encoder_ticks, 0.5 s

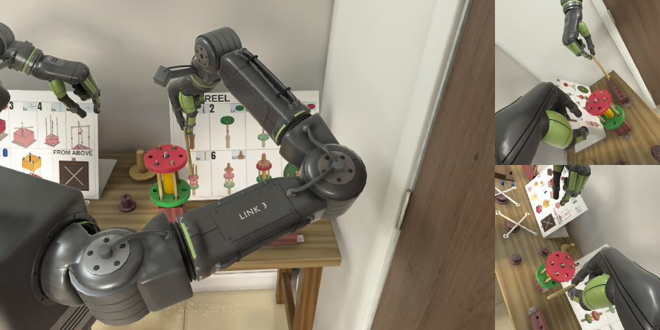R joints 100 45 -72 106 102 -75 4, 444 -96 351, 0 0 -100, 49 87 -1, 0, tips 15 38 124, 16 56 126, 7 44 67, -10 42 59, -22 40 54. L joints 73 59 -45 118 102 -68 -5, 424 138 348, 13 -26 -96, -43 85 -29, 8, tips 15 -31 124, 16 -64 125, 6 -43 74, -10 -40 66, -22 -39 59. Torso joints 370. Base. Camera -232 -503 836, 74 30 -60, 38 -93 1
3185,2561,1228,3254,3209,1194,2093,0,15,38,124,16,56,126,7,44,67,-10,42,59,-22,40,54,2883,2716,1539,3386,3206,1279,1989,8,15,-31,124,16,-64,125,6,-43,74,-10,-40,66,-22,-39,59,370,0,0,2048

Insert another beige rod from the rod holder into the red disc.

3204,2386,1234,3139,3206,1185,2078,0,16,43,123,17,50,124,7,44,67,-10,41,60,-21,40,54,2883,2716,1539,3386,3206,1280,1989,8,15,-31,124,15,-64,125,6,-43,74,-10,-40,66,-22,-39,59,370,0,0,2048
